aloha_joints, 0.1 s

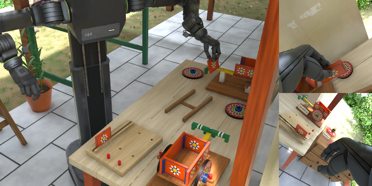R joints 117 91 -113 110 96 -57 -8, 461 -399 252, 0 1 -100, 91 42 0, 19, tips 13 23 105, 20 55 106, 6 55 106, -8 34 55, -18 33 50. L joints 107 98 -119 130 26 -53 86, 468 411 214, 37 -2 -93, -84 -44 -32, 3, tips 12 -29 105, 20 -43 106, 5 -45 105, -8 -34 53, -18 -33 48. Torso joints 787. Base. Camera 1488 -490 872, -75 38 -54, 46 89 0
[1.870, 1.706, -2.082, 2.262, 0.460, -0.916, 1.495, 0.04, 0.012, -0.029, 0.105, 0.020, -0.043, 0.106, 0.005, -0.045, 0.105, -0.008, -0.034, 0.053, -0.018, -0.033, 0.048, 2.040, 1.593, -1.970, 1.916, 1.670, -0.996, -0.131, 0.24, 0.013, 0.023, 0.105, 0.020, 0.055, 0.106, 0.006, 0.055, 0.106, -0.008, 0.034, 0.055, -0.018, 0.033, 0.050, 0.787, 0.000, 0.000, 0.000]

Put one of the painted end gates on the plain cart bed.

[1.874, 1.841, -2.018, 2.159, 0.554, -0.769, 1.275, 0.00, 0.014, -0.033, 0.104, 0.020, -0.045, 0.105, 0.005, -0.044, 0.105, -0.008, -0.034, 0.052, -0.018, -0.033, 0.047, 2.039, 1.593, -1.970, 1.916, 1.668, -0.996, -0.130, 0.24, 0.013, 0.023, 0.105, 0.020, 0.055, 0.106, 0.006, 0.055, 0.106, -0.008, 0.034, 0.055, -0.018, 0.032, 0.049, 0.788, 0.000, 0.000, 0.000]
